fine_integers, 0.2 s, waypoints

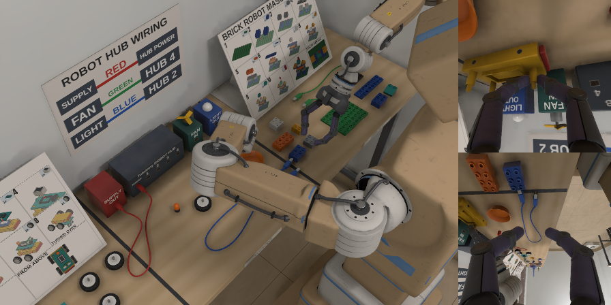R 340 -15 133, 1 56 -83, -100 3 0, 31, tips 0 -24 146, 0 23 147. L 559 151 44, 62 -12 -77, 20 98 0, 6, tips 0 10 145, 0 -13 146. Base. Camera -134 737 1152, 45 -42 -78, -69 -73 -1
33971,-1527,13332,-18533,19013,5742,3060,0,-2382,14558,0,2339,14659,55949,15051,4364,2436,24456,-828,631,0,1014,14523,0,-1277,14557,0,0,0

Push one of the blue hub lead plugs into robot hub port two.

33976,-1525,13329,-18525,19012,5766,3065,0,-2389,14556,0,2376,14668,55793,14914,4400,2383,24473,-810,0,0,652,14319,0,-674,14347,2,5,0
